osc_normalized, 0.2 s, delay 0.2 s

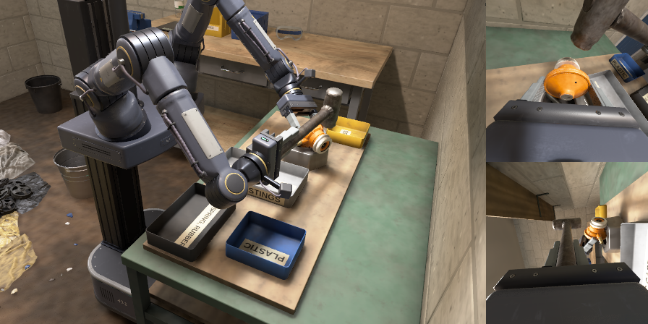R 610 -191 1079, 27 96 11, -3 13 -99, 25. L 608 11 996, 68 -52 -52, -47 -85 24, 83. Base. Camera 812 -927 1501, -34 77 -55, 90 43 4

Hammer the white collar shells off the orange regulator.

[-0.024, -0.093, 0.433, 0.305, -0.075, -0.013, 1.00, -0.006, 0.002, 0.004, 0.000, 0.000, 0.000, -0.35, 0.000, 0.000, 0.000]
